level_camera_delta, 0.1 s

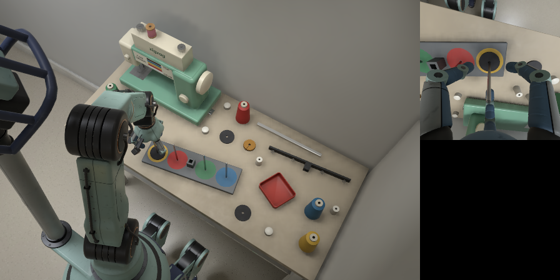R -227 1141 574, 1 100 0, -63 0 78, 66, tips 0 -41 146, 35 20 147, -35 20 146. Base. Camera 1230, -3 89 46, 100 3 0

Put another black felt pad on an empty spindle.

R484467498500500500501t500500500i500500500m499501500 B500500500
